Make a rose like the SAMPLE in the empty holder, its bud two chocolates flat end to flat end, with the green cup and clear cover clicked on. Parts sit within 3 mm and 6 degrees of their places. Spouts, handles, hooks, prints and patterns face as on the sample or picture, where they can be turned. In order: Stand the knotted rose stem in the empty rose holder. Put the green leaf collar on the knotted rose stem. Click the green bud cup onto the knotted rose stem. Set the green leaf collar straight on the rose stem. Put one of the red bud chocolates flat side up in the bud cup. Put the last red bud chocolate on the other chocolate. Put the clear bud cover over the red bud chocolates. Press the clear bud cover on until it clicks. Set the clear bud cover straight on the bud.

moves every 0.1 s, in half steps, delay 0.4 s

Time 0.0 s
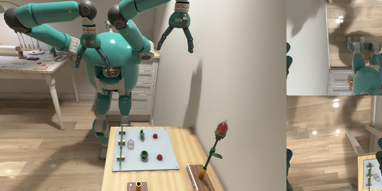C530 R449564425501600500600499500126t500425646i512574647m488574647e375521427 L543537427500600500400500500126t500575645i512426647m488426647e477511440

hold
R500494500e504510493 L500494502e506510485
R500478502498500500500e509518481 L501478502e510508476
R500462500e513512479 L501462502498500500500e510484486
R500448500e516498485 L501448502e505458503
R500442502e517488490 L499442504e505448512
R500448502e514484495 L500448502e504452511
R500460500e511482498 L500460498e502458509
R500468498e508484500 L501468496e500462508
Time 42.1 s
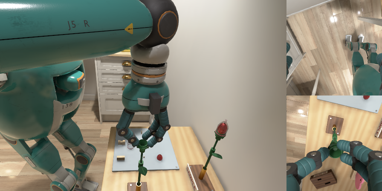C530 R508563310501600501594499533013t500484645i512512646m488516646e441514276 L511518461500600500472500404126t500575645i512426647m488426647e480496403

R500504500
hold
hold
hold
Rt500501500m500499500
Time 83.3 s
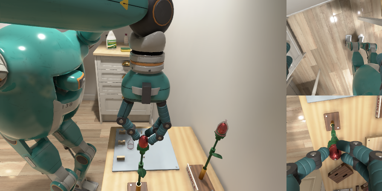C530 R509560311504600494600496499015t500483645i512512645m488518647e439499282 L511518461500600500472500404126t500575645i512426647m488426647e480496403

R500496500
R500482500i500501500
R500474508
R496480534500494502500e505484515
R491498562500482502500e513484522
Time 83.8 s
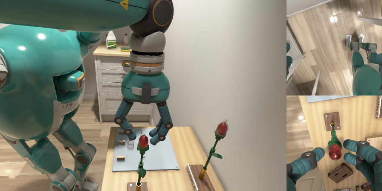C530 R509560311504600494600496499029t500476645i512522647m488522647e439499282 L511518461500600500472500404126t500575645i512426647m488426647e480496403

R488530586501464502500e525496523
R485556597501448504500e538508523
R485572597503442505500e545516525
R486576595503440505500
R487580589503442503500
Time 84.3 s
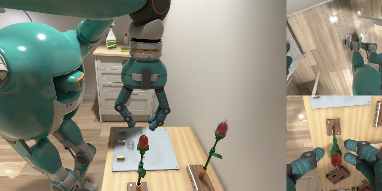C530 R507557320504600495600497509029t500476645i512523646m488523647e440497285 L511518461500600500472500404126t500575645i512426647m488426647e480496403

R488588586503442503500
R488592577503442503500e555538536
R488596569503444503500e551542535
R492592552504456501500e543546527
R495582532504470501500e535546519
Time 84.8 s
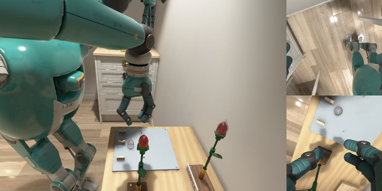C530 R504578346502600497581500558029t500476645i512523646m488523647e453501292 L511518461500600500472500404126t500575645i512426647m488426647e480496403

R498558516502484500500e520530511
R499536506
R500518500
hold
hold
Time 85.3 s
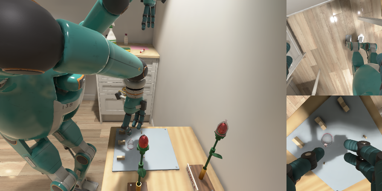C530 R502601360501600500551500586029t500476645i512523646m488523647e466513301 L511518461500600500472500404126t500575645i512426647m488426647e480496403

hold
R496494489
R495492478
R494498474
R493506478
R497506487
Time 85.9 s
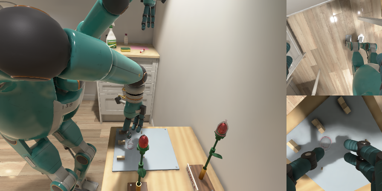C530 R502605360501600500551500586029t500476645i512523646m488523647e467515301 L511518461500600500472500404126t500575645i512426647m488426647e480496403

hold
hold
hold
R500510502
R500524502
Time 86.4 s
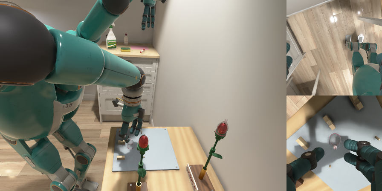C530 R501605355501600500551500586029t500476645i512523646m488523647e464515297 L511518461500600500472500404126t500575645i512426647m488426647e480496403

R500538502
R500542500e510522502
R498536500e507514504
R500524500e504508501
R500512500e502504500
Re500504498
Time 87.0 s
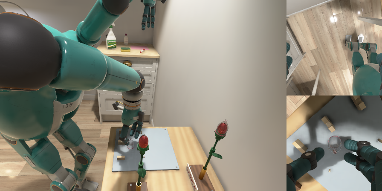C530 R501609355501600500551500586029t500476645i512523646m488523647e466518298 L511518461500600500472500404126t500575645i512426647m488426647e480496403

hold
hold
Rt500503500i500496500m500496500
Rt500504500m500495500
Rt500504500i500496500m500495500
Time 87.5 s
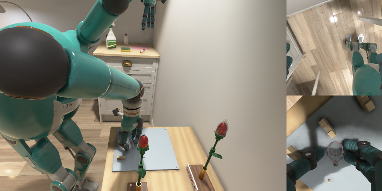C530 R500615355501600500551500586029t500476645i512523646m488523647e467521298 L511519461500600500472500404126t500575645i512426647m488426647e480496403

Rt500504500i500496500m500495500
Rt500504500i500496500m500495500
Rt500499500i500496500m500499500
Rt500501500i500501500m500498499
Rt500504499i500499500m500496499
R500498500m500497499
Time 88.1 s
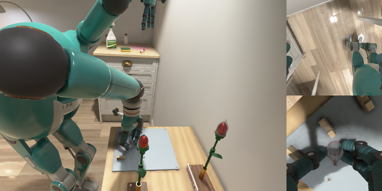C530 R500615355501600500551500586020t500480645i512518646m488518647e467521298 L511518461500600500472500404126t500575645i512426647m488426647e480496403

R500484500i500498499
R502464499i500497499m500497499
R504436491500506500500
R505414481500516500500i500498499e470450480
R506396465500526500500e455444473
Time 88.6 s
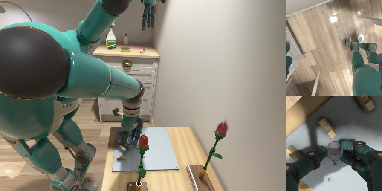C530 R500615355501600500551500586018t500481645i512517647m488516647e467521298 L511518461500600500472500404126t500575645i512426647m488426647e480496403

R510388451500532500500e448446469
R510392439500536502500e444454466
R514390431500538500500e442458468
R516394424500538500500e447466473
R515402419500536502500e454476477
